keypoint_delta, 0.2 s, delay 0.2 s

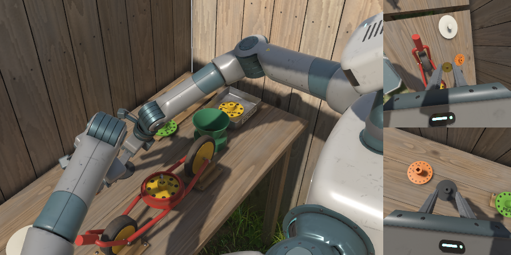R -223 1021 1035, -42 88 21, 45 0 89, 56. L -251 814 742, -29 91 30, -66 -42 63, 31. Base. Camera 1087, 0 65 76, 100 0 0

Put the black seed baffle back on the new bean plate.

R481538509499499501499499501 L500500500520513481479487519 B500500500
